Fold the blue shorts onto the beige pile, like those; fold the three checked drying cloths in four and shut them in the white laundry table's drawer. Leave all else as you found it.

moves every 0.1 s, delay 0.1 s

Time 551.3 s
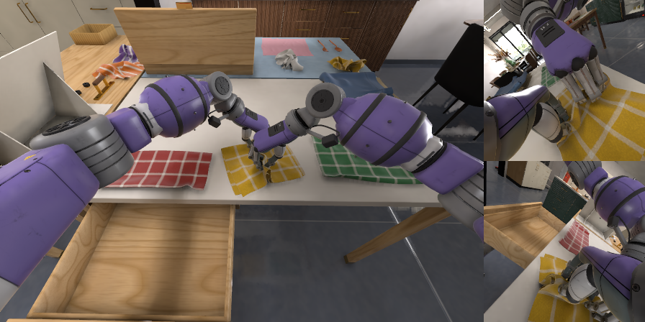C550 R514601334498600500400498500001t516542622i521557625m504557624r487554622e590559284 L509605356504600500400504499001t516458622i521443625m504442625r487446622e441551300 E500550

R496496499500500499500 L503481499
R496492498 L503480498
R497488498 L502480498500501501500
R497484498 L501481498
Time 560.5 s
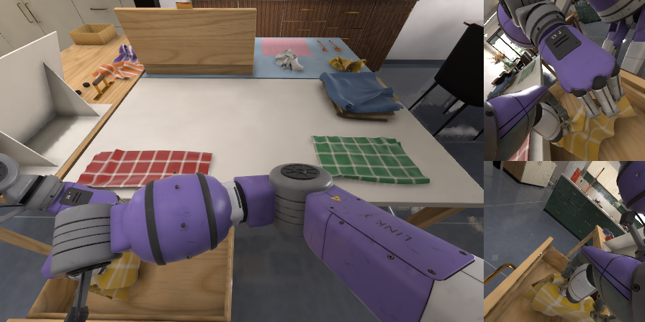C550 R425608271500600507400500500001t516542622i521557625m504557624r487553621e521566289 L425607294500600507400500499001t516458622i521443625m504442625r487446622e372531233 E500550

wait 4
R501502500 L502502500
R503505500500500499500 L504505500
R507508500 L507508500
R510509500e509511497 L509509500
R513510500500500499500e512516494 L513510500
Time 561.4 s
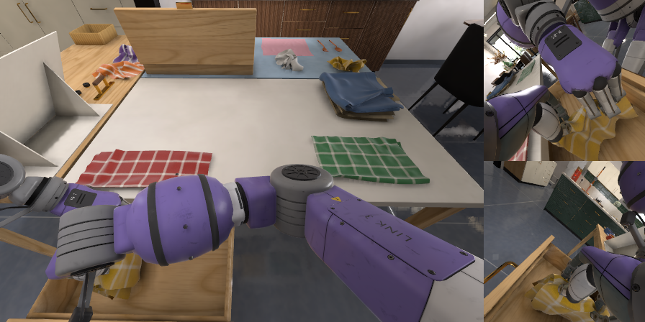C550 R427609271501600507400501500001t516542622i521557625m504557624r487553621e522567289 L426609294500600507400500499001t516458622i521443625m504442625r487446622e373532234 E500550

R516510500e514514495 L516510500
R517509500500500499500 L518508500500500499500
R519509500500500498500 L519507501
R519508500 L518507501
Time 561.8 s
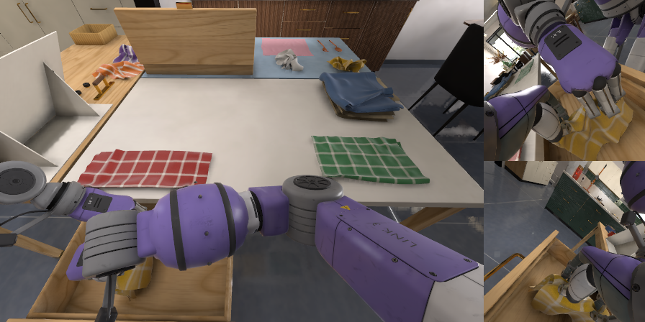C549 R433613271502600507400502500001t516542622i521557625m504557624r487553621e528572288 L432613294501600507400501499001t516458622i521443625m504442625r487446622e373534237 E500550

R518508501500500498500e516509497 L518508501
R517509501500500498500e515514493 L518510500500500499500
R516510500500500498500e514512493 L517511500e503506512
R516512500500500497500 L516512500501500499500
